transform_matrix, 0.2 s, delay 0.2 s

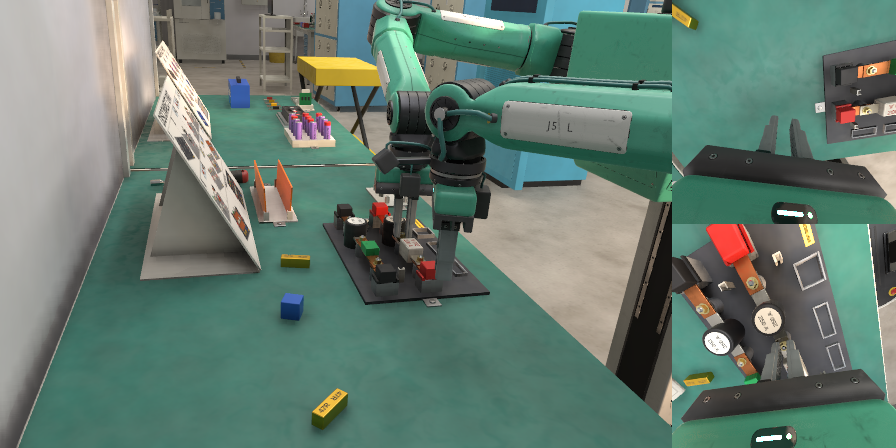R 527 -2 853, 0 0 -100, -97 24 0, 9. L 561 246 904, 0 0 -100, -36 -93 0, 18. Base. Camera 863 861 1229, -22 -90 -38, -97 22 4
right matrix: -0.237 -0.971 -0.003 0.527 -0.971 0.237 -0.003 -0.002 0.004 0.002 -1.000 0.853; gripper: 0.009
left matrix: 0.933 -0.360 0.000 0.561 -0.360 -0.933 0.002 0.246 -0.001 -0.002 -1.000 0.904; gripper: 0.018
base: 0.000 0.000 0.000

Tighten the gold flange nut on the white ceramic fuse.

right matrix: -0.930 -0.367 -0.004 0.527 -0.367 0.930 -0.007 -0.002 0.007 -0.005 -1.000 0.852; gripper: 0.000
left matrix: 0.933 -0.360 0.000 0.561 -0.360 -0.933 0.002 0.245 -0.001 -0.002 -1.000 0.905
